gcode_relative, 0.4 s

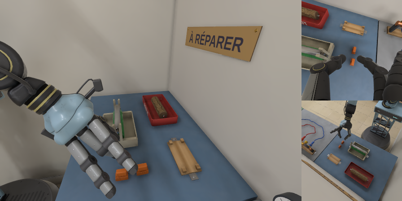R 700 -199 128, 64 5 -77, 20 -97 10, 32, tips 0 -29 176, 30 125 157, 0 26 178, -30 124 157. Camera 736 -490 405, 18 87 -46, 98 -20 2

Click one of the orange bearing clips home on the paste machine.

G91 G1 X0.1 Y-14.5 Z-26.5 A3.2 B-3.4 C-8.1 S32.2
